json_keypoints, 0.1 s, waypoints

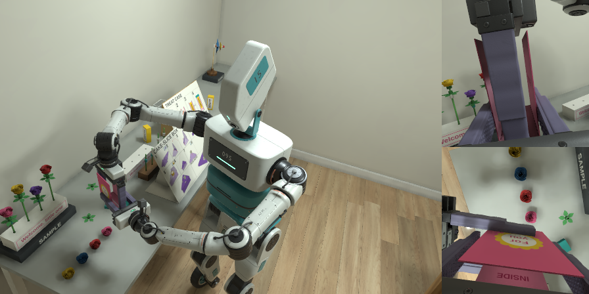R 501 -240 250, -1 0 -100, 0 -100 0, 124. L 501 -253 264, 0 -100 0, -100 0 0, 53. Base. Camera 934 648 1175, -62 -54 -57, -70 70 10
{"right": {"points": [501.6, -240.9, 370.3, 500.9, -168.3, 250.6, 501.0, -312.6, 250.0]}, "left": {"points": [501.2, -132.8, 264.6, 464.6, -252.8, 264.1, 538.1, -252.8, 264.2]}, "base": [0.0, 0.0, 0.000]}

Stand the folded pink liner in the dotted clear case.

{"right": {"points": [501.4, -240.1, 416.4, 501.6, -167.5, 296.7, 500.3, -311.8, 296.1]}, "left": {"points": [500.5, -132.6, 263.8, 468.7, -252.5, 263.9, 532.2, -252.6, 264.0]}, "base": [-0.3, 0.1, 0.000]}
